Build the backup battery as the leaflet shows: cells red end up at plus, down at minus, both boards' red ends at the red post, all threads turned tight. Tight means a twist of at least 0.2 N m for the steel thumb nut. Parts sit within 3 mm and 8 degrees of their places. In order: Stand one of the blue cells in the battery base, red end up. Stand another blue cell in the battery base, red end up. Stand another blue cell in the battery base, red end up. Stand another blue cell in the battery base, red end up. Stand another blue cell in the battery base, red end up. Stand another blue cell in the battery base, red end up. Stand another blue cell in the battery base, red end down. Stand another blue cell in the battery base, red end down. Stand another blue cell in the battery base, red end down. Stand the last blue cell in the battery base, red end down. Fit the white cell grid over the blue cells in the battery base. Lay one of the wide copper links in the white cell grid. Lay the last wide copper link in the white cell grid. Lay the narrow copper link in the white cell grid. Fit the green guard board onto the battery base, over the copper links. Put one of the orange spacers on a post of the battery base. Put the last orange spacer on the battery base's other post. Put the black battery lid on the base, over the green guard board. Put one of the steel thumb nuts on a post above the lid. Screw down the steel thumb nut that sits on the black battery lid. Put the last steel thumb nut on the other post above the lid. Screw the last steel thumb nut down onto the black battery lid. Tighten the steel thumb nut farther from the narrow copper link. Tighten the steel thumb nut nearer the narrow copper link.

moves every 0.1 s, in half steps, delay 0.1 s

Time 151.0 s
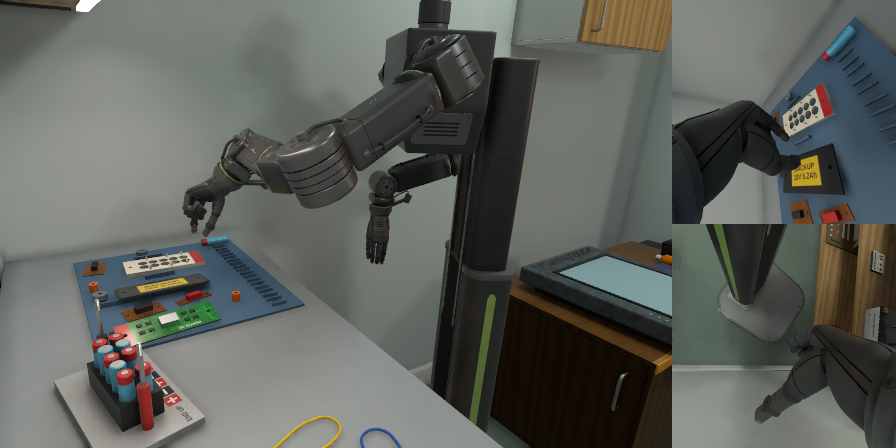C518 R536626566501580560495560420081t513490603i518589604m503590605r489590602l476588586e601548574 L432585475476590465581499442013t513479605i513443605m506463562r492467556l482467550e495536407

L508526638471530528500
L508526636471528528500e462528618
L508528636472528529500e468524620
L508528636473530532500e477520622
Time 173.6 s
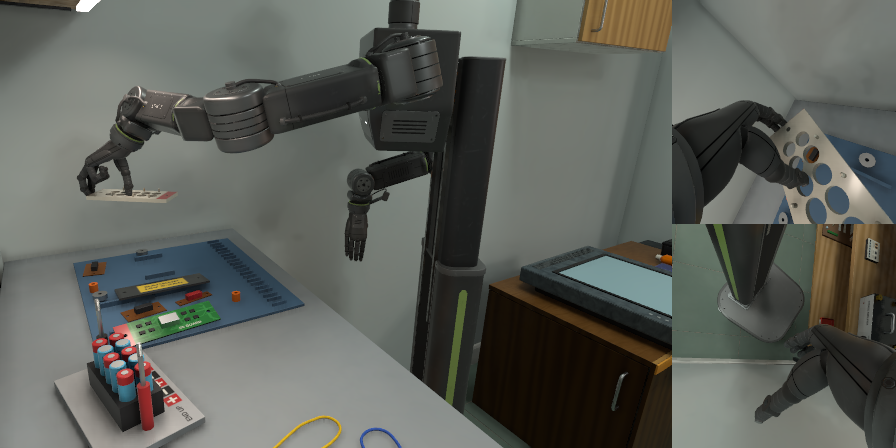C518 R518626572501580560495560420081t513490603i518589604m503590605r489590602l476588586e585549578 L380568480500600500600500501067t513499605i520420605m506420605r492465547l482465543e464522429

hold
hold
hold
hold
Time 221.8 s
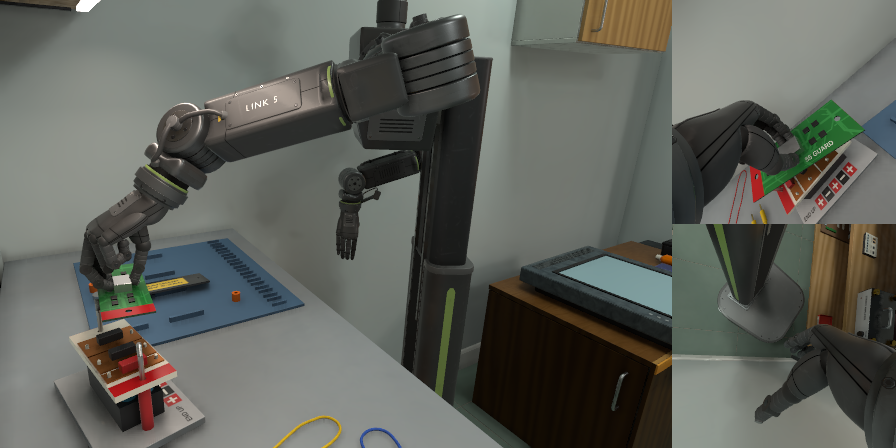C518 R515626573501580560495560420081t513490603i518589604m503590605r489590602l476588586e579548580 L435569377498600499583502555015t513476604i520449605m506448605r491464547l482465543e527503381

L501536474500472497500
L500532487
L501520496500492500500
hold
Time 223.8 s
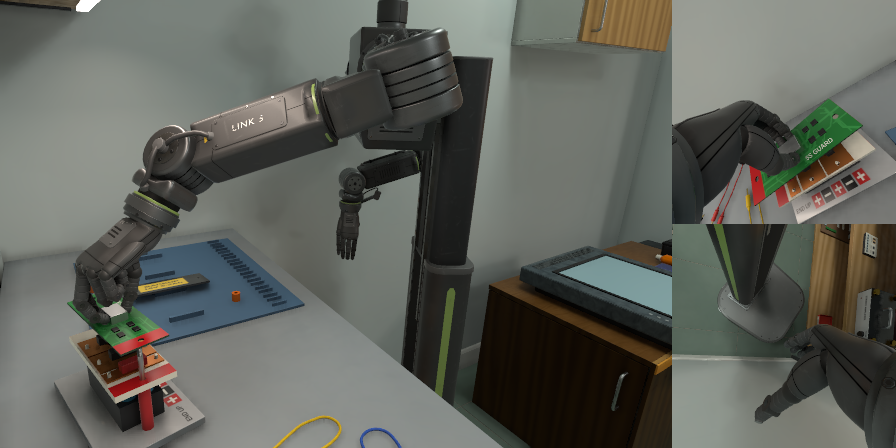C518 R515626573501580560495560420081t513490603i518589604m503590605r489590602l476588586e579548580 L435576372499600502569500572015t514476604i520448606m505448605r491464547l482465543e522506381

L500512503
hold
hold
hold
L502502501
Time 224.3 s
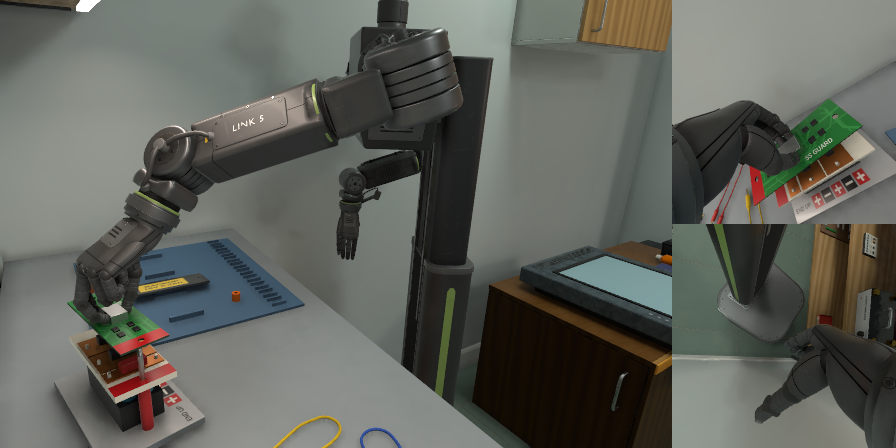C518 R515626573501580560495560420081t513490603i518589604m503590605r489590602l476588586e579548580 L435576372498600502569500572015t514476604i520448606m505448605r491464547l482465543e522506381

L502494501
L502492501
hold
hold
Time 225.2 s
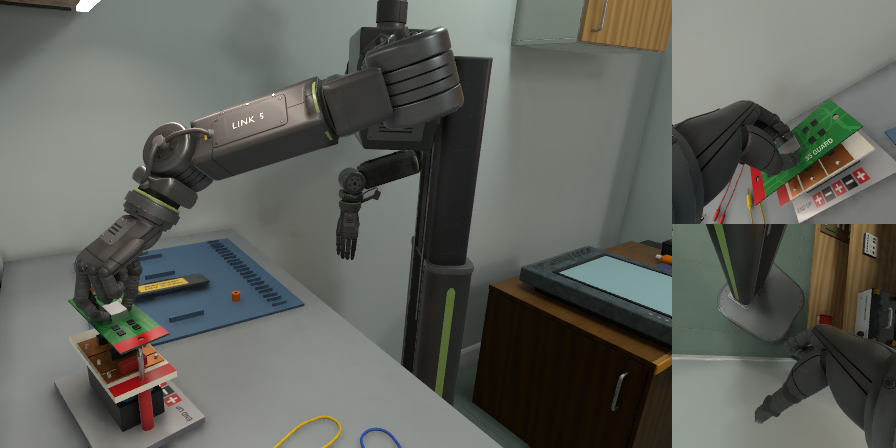C518 R515626573501580560495560420081t513490603i518589604m503590605r489590602l476588586e579548580 L435576372499600502569499572015t513476604i520448606m505448605r491464547l482465543e523506381

L500500503496508502500
hold
L500502503
L500506503t499486495
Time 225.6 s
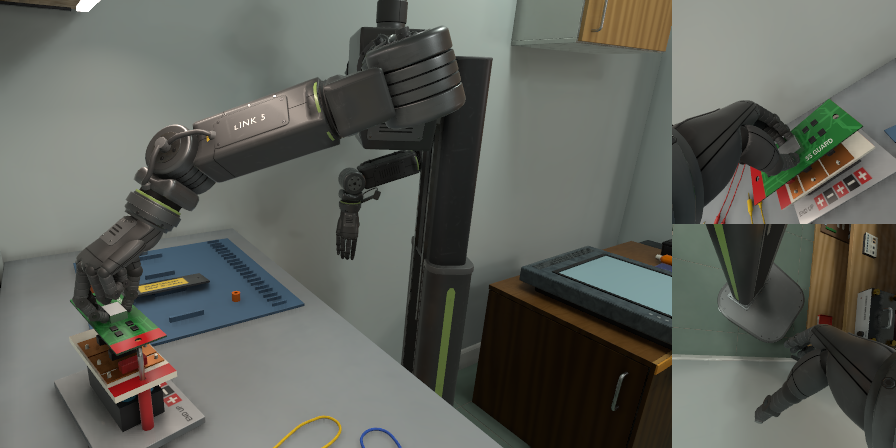C518 R515626573501580560495560420081t513490603i518589604m503590605r489590602l476588586e579548580 L435576372498600500572501569015t513476604i520448606m505448605r491464547l482465543e523505381

L499506502
L499504502
L502502501
L503502503
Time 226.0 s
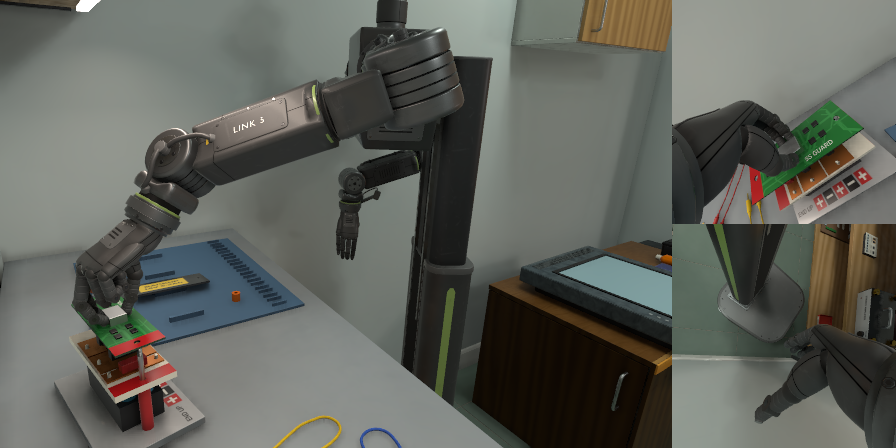C518 R515626573501580560495560420081t513490603i518589604m503590605r489590602l476588586e579548580 L434577371498600500572501569015t512476604i520448605m505448605r491464547l482465543e523506381

L503504503
L500504503
L500504503
hold
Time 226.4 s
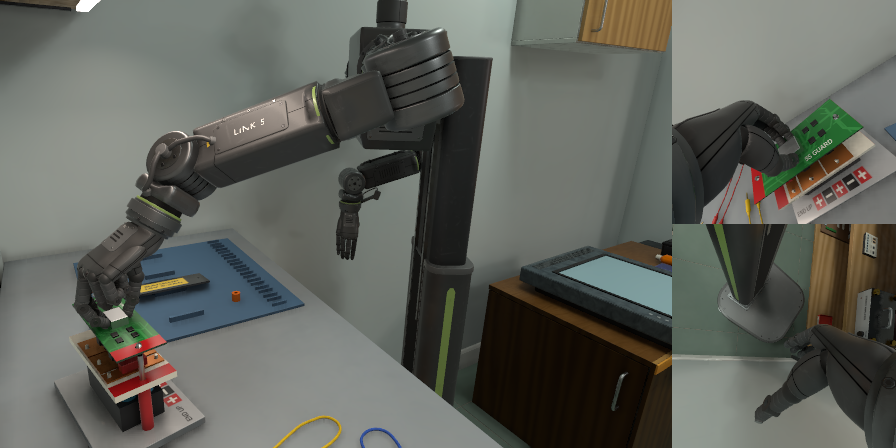C518 R515626573501580560495560420081t513490603i518589604m503590605r489590602l476588586e579548580 L435578371498600500572501569015t512476604i520448605m505448606r491464547l482465543e523506381

hold
hold
L500512503
L500524503
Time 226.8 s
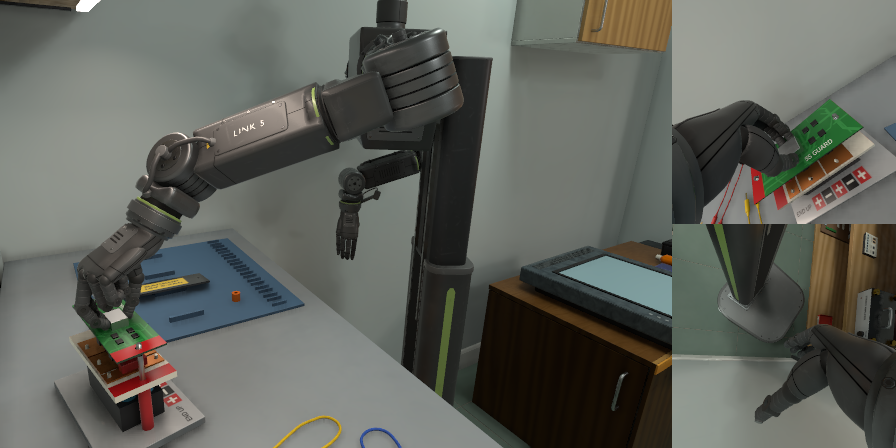C518 R515626573501580560495560420081t513490603i518589604m503590605r489590602l476588586e579548580 L435578372498600500572501569015t512476604i520448605m505448606r491464547l482465543e523506381

L500536503t501486497m500507497
L502536501
L502534501
Lt502485496
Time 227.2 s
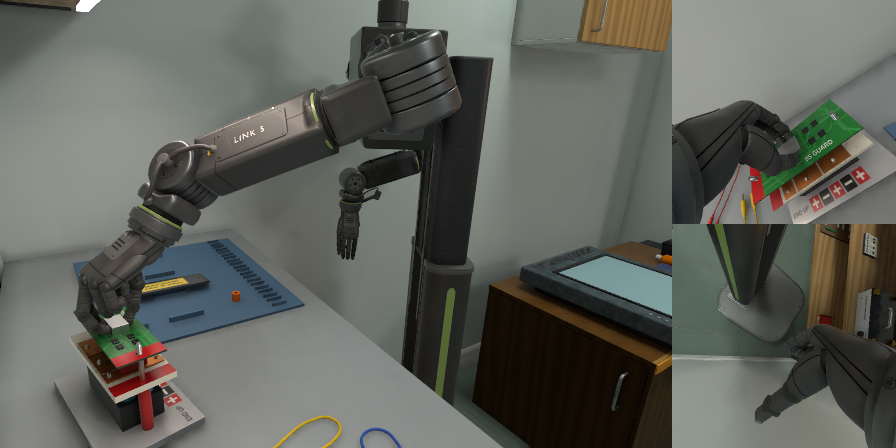C518 R515626573501580560495560420081t513490603i518589604m503590605r489590602l476588586e579548580 L435580372497600500572502569015t512476604i520448605m505448605r491464547l482465543e522507382

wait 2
Lt501489497i499507498m500505498
L500536500t500496499i500502499m500502499
Lt500501500i500499500m500499500
Li500498500
Lt500503501i500498501m500498501
L498530499t500504501i500497501m500497501
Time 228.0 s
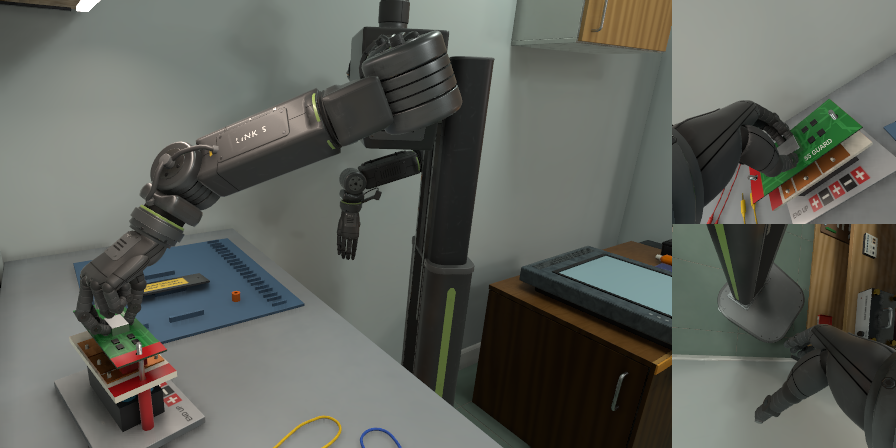C518 R515626573501580560495560420081t513490603i518589604m503590605r489590602l476588586e579548580 L435580372497600499572503569016t512476603i520447605m505447604r491464547l482465543e521508382

L496510502500502497500t500505501i500496501m500496501
L492484509500504497500t500506501i500495501m500496501
L476466535500512497500t501507501m500496501
L458452564501522498500t501506501i501496501m500497501
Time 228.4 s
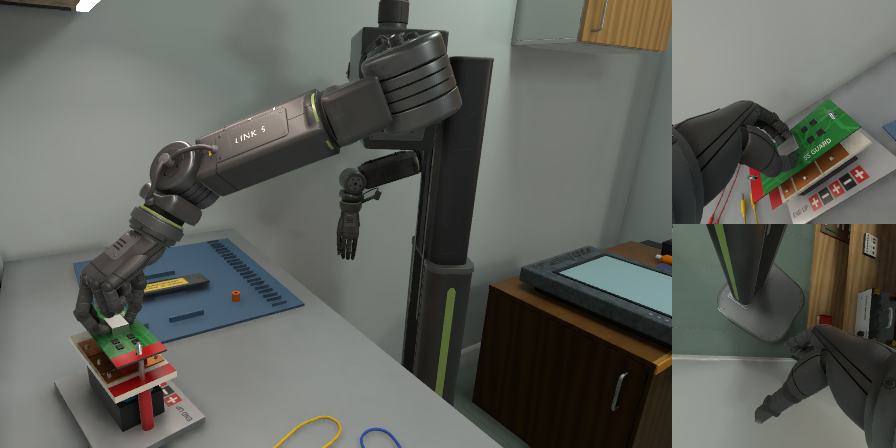C518 R515626573501580560495560420081t513490603i518589604m503590605r489590602l476588586e579549580 L435580372498600499573502569019t512477603i519445605m505445605r491464547l482465543e521507382

L442458595500530500500t501500500i500498500r500500502l500501501
L432474616500536500500i500500499r500502505l500502504
L426494623498538499500r500501503l500501503
L420508624498540499500i500501500r500502505l501502503
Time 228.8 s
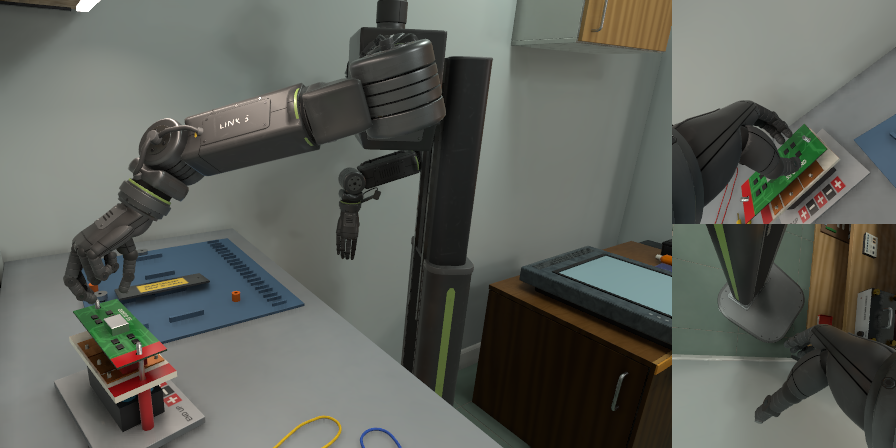C518 R515626573501580560495560420081t513490603i518589604m503590605r489590602l476588586e579548580 L426574384498600500581502558027t513481604i520441605m505442606r491464549l482466544e517509382

L422518622500540500500r500501504l501501504e417542526
L423526624500540500500
L423530624500540500500
L426534623500538500500r500500501
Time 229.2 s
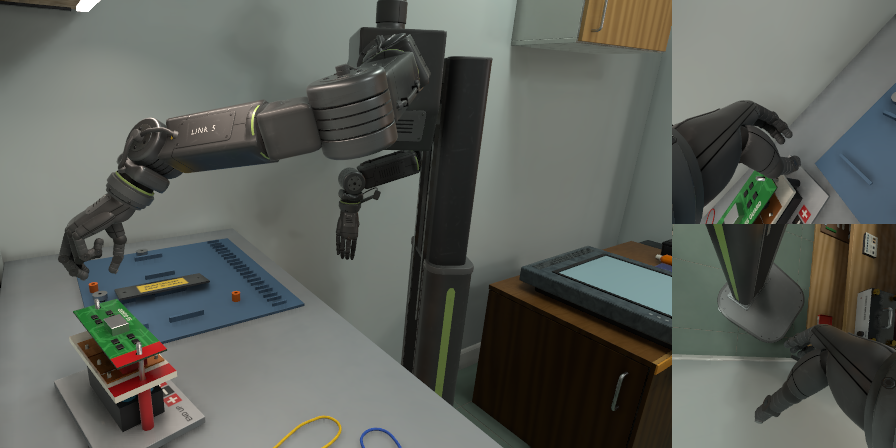C518 R515626573501580560495560420081t513490603i518589604m503590605r489590602l476588586e579548580 L414577404499600500592501539025t513480604i520442605m505442606r491466554l482468549e505516386

L426540623500538500500
L427544622500538500500
L426546621500538500500
L427546619500538500500e416536573
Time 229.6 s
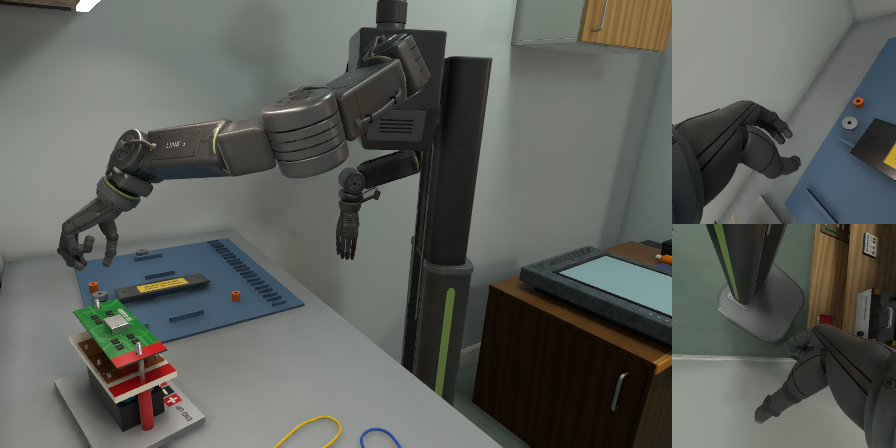C518 R515626573501580560495560420081t513490603i518589604m503590605r489590602l476588586e579548580 L401583423500600500598500518025t513480604i520442605m505442606r491466555l482468550e490524394

L430548616499536502500e420532579
L433550609500534503500e425526581
L449554588500528503500e442530574
L464554561500520503500
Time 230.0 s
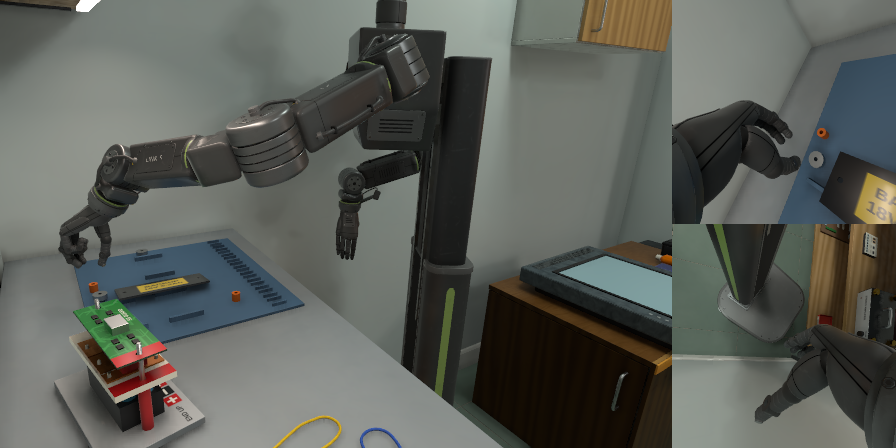C518 R515626573501580560495560420081t513490603i518589604m503590605r489590602l476588586e579548580 L389591441500600500600499498025t513480604i520442605m505442606r491466555l482468550e477530406

L483540533
L494522513
L500508503
hold
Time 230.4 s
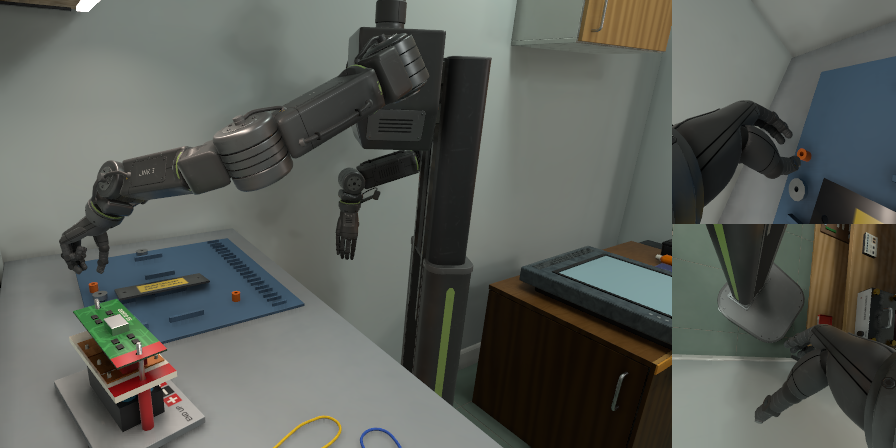C518 R515626573501580560495560420081t513490603i518589604m503590605r489590602l476588586e579548580 L384598449500600500599500489025t513480604i520442605m505442606r491466555l482468550e472533414

hold
hold
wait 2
L504498498
hold
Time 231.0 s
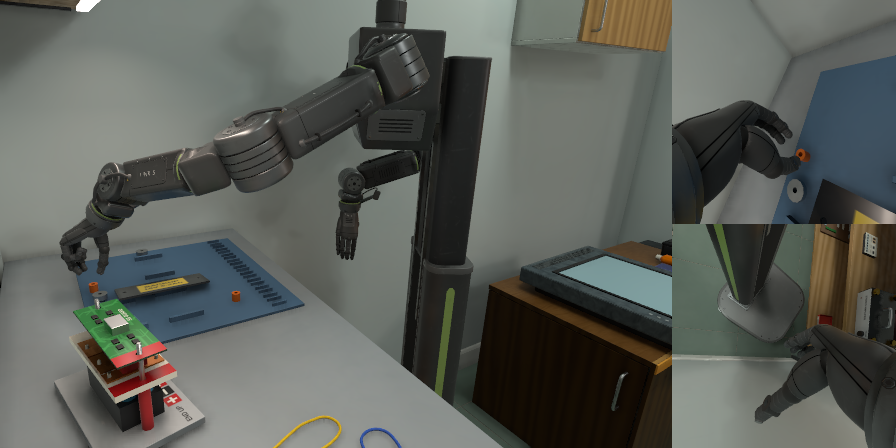C518 R515626573501580560495560420081t513490603i518589604m503590605r489590602l476588586e579548580 L384598449499600500599501489025t513480604i520442605m505442606r491466555l482468550e472533414

hold
hold
hold
L514488483500494500500t500502501i500497500m500498500
L526474464500488500500
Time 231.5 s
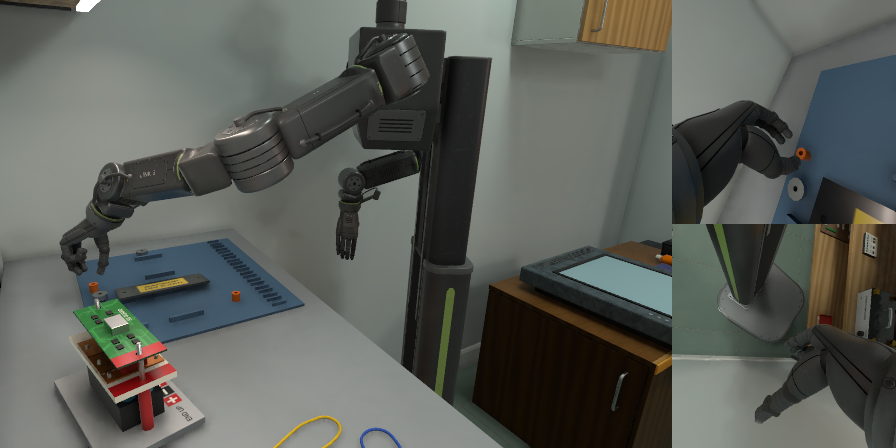C518 R515626573501580560495560420081t513490603i518589604m503590605r489590602l476588586e579548580 L384598449499600500599501489025t513480604i520442605m505442606r491466555l482468550e472533413

L543456437500480500500
L556444416500474500500
L564434404500468500500
L569430398501466498500
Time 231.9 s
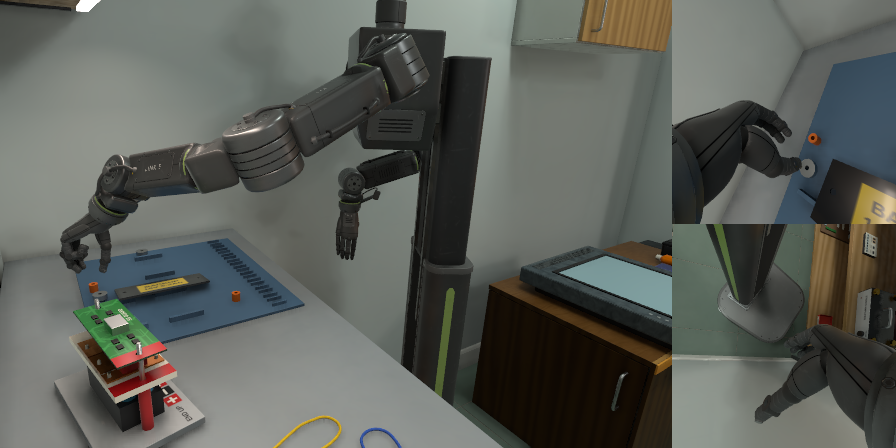C518 R515626573501580560495560420081t513490603i518589604m503590605r489590602l476588586e579548580 L390593441499600500600501498030t513482605i520439605m505440606r491466555l482468550e478531406

L567428397501466498500
L570430397500466497500e573448436
L570430397498466499500e574444442
L570432397498464499500
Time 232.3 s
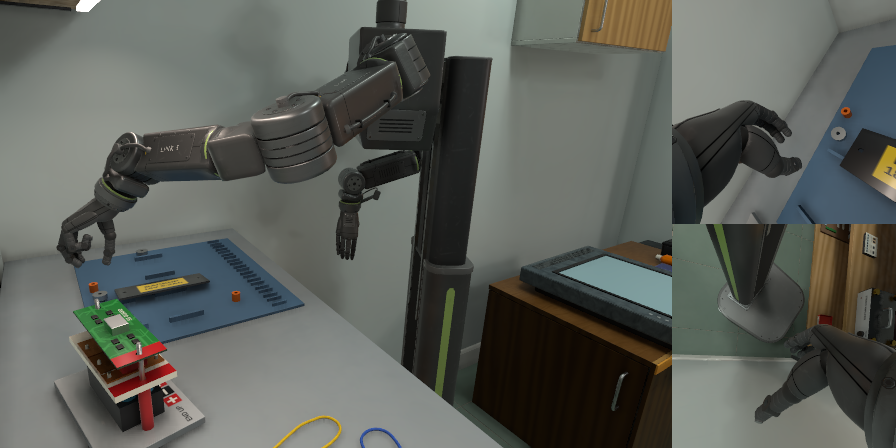C518 R515626573501580560495560420081t513490603i518589604m503590605r489590602l476588586e579548580 L399584427499600500599501514030t513482605i520439605m505440606r491466555l482468550e490524394

L571436392501464498500
L572442391501464498500
L574450389501464498500
L575460388498462499500
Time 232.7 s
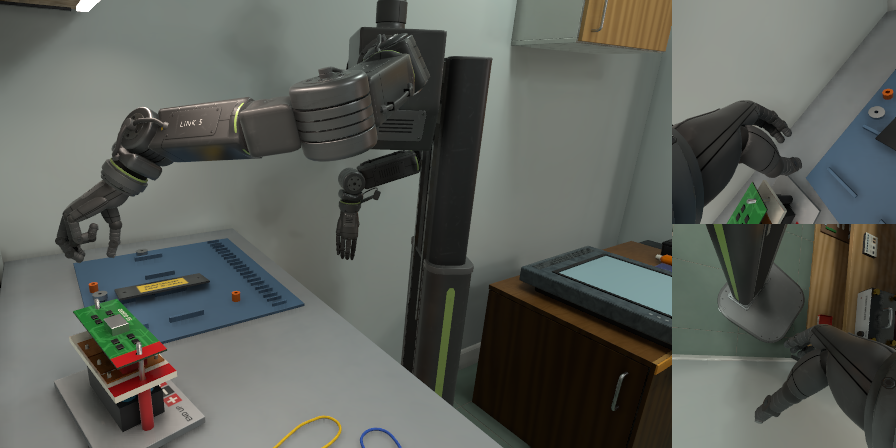C518 R515626573501580560495560420081t513490603i518589604m503590605r489590602l476588586e579548580 L411572407499600500593500536030t513482605i520439605m505440606r491466555l482468550e503516386

L578472385500460497500
L578482385498460499500
L578492385498462499500
L572504391498464499500
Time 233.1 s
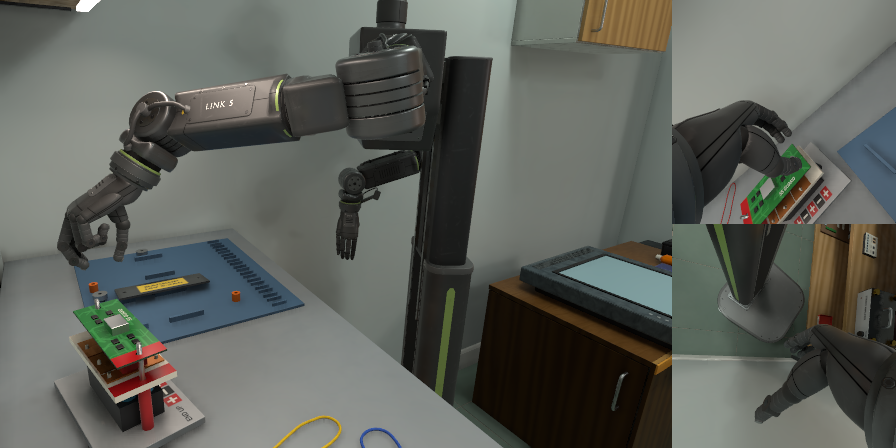C518 R515626573501580560495560420081t513490603i518589604m503590605r489590602l476588586e579548580 L424567389500600500584500555030t513482605i520439605m505440606r491466555l482468550e515509382

L559518413500472500500
L541530440500478500500
L523526470
L510516485498494499500
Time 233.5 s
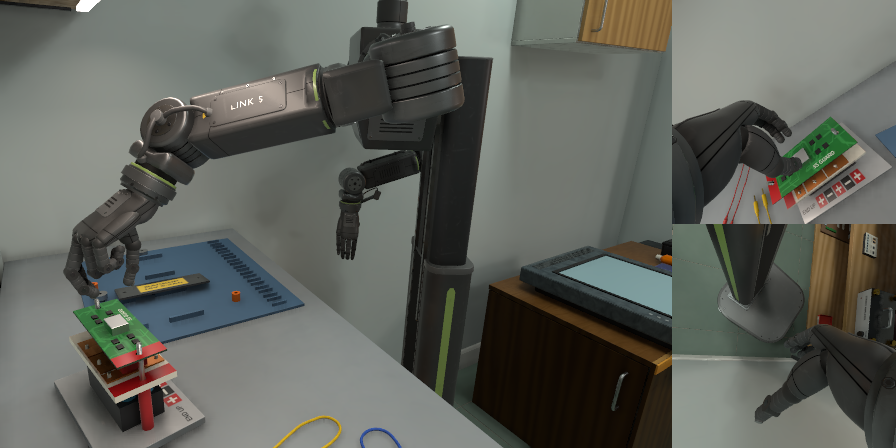C518 R515626573501580560495560420081t513490603i518589604m503590605r489590602l476588586e579548580 L433568375500600500574500567030t513482605i520439605m505440606r491466555l482468550e524504381

L503506497
hold
hold
hold
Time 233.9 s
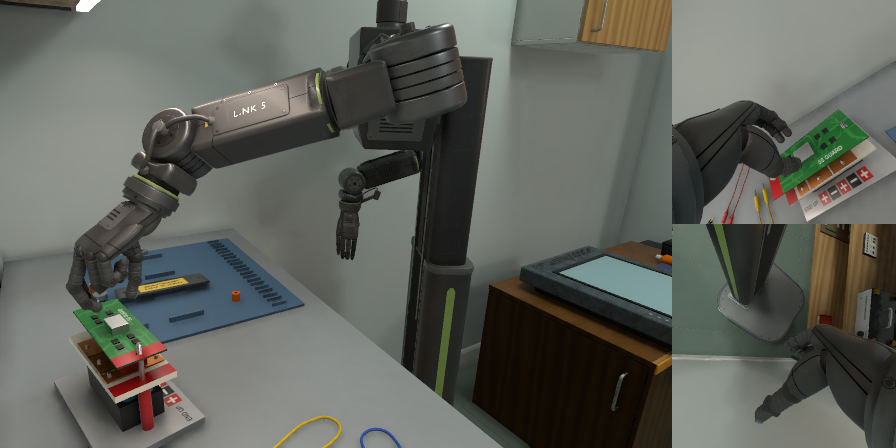C518 R515626573501580560495560420081t513490603i518589604m503590605r489590602l476588586e579548580 L435571372501600500571500570030t513482605i520439605m505440606r491466555l482468550e524504381

hold
hold
L499498504
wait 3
L500498503
hold
hold
L500516503
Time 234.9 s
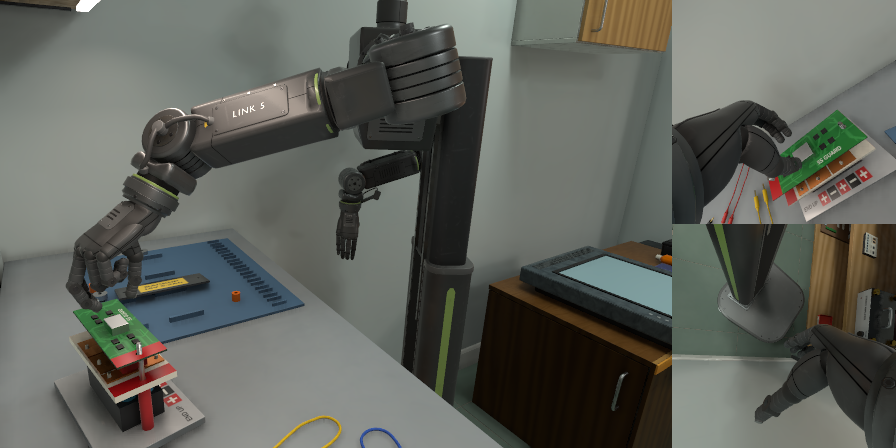C518 R515626573501580560495560420081t513490603i518589604m503590605r489590602l476588586e579548580 L435571372501600500571500570030t513482605i520439605m505440606r491466555l482468550e524505381

L500534503
L502548501
L502548501
L500534503500502503500
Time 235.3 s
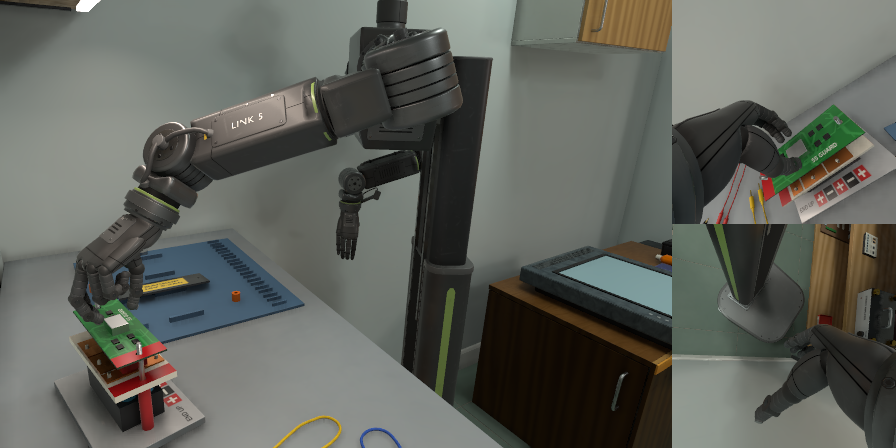C518 R515626573501580560495560420081t513490603i518589604m503590605r489590602l476588586e579548580 L435577372501600500571500570030t513482605i520439605m505440606r491466555l482468550e522506381

hold
hold
L502500501500500500500
L502498501
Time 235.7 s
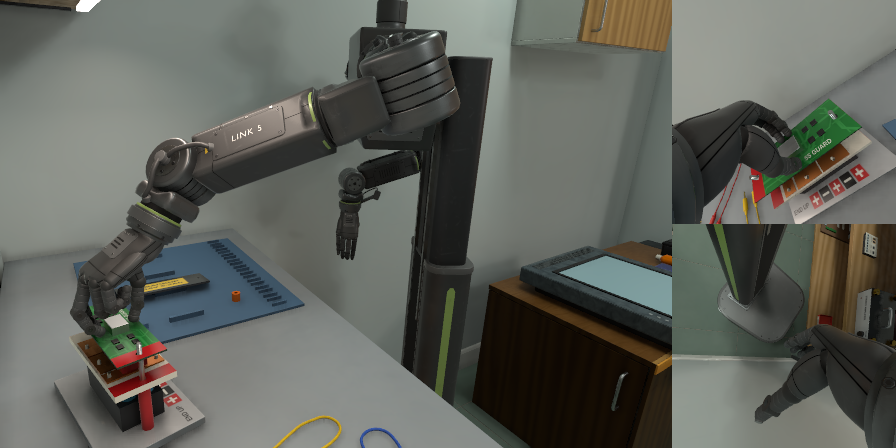C518 R515626573501580560495560420081t513490603i518589604m503590605r489590602l476588586e579548580 L435580372500600500572500569030t513482605i520439605m505440606r491466555l482468550e522507382

hold
hold
Lt500493500i500506500m500506500
L502500501
Lt500493500i500506500m500506500
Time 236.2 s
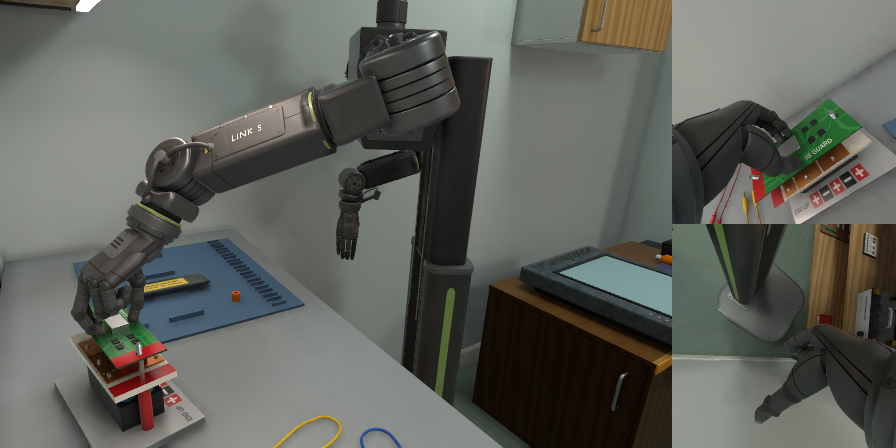C518 R515626573501580560495560420081t513490603i518589604m503590605r489590602l476588586e579548580 L435580372500600500572500569028t513481605i520440606m505441606r491466555l482468550e522507382

Lt500494500i500506500m500506500
Lt500499500i500506500
Lt500495498i500502499m500503498
Lt500489496i499504498m500504497r500500499l500499499
